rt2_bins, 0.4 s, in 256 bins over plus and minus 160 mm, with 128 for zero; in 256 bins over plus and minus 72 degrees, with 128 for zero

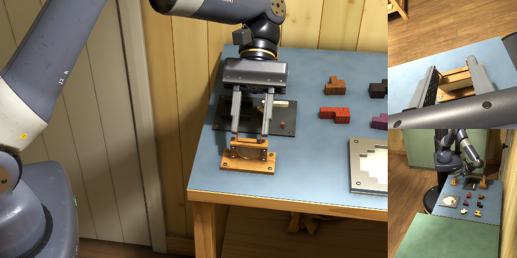R 504 46 77, -30 -75 -58, -93 37 0, 42. Camera 288 -669 716, 12 75 -65, 98 -19 -4

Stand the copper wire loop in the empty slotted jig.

0 128 129 128 129 128 128 128
